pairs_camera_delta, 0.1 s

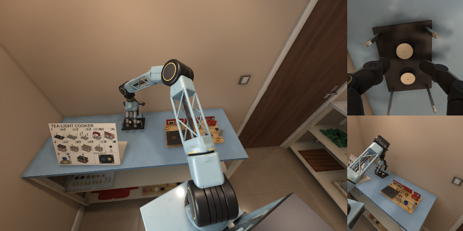R -319 9 1104, 1 71 70, -8 70 -71, 47, tips 0 -36 176, 30 112 167, 0 34 178, -30 111 167. Base. Camera 1758, 0 -71 -70

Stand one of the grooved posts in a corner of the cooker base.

position x=+0 y=-17 z=-16 rotation rx=-0.2 ry=+0.1 rz=-0.1 grip=+1 thumb thumb_x=+0 thumb_y=-1 thumb_z=+0 index index_x=+0 index_y=+11 index_z=-9 middle middle_x=+0 middle_y=+0 middle_z=+0 ring ring_x=+0 ring_y=+12 ring_z=-10 | base forward=+0 left=+0 turn_left=+0.0
